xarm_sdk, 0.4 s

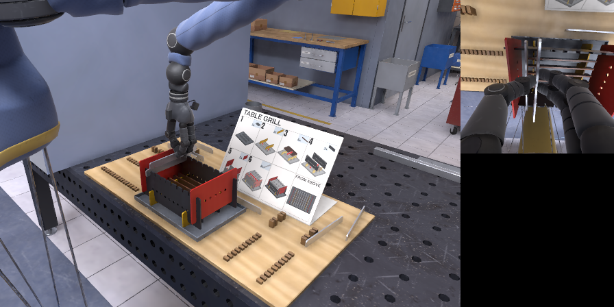R 573 -234 197, -2 2 -100, -36 -93 -1, 0, tips 0 -12 176, 15 10 178, -15 10 178. Base. Camera -388 -810 725, 83 34 -44, 38 -92 2
arm.set_servo_cartesian([573.1, -234.2, 197.5, -179.2, 1.2, -21.2])
arm.set_gripper_position(0)
arm.move_thumb(0.0, -11.9, 176.1)
arm.move_index(15.2, 9.7, 177.7)
arm.move_middle(-15.2, 9.5, 177.5)
base.move(0.0, 0.0, 0.0)

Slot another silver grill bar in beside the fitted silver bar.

arm.set_servo_cartesian([569.8, -236.5, 185.9, -179.2, 1.8, -20.1])
arm.move_thumb(0.0, -1.0, 171.2)
arm.move_index(15.2, 1.7, 174.6)
arm.move_middle(-15.2, 1.1, 173.8)
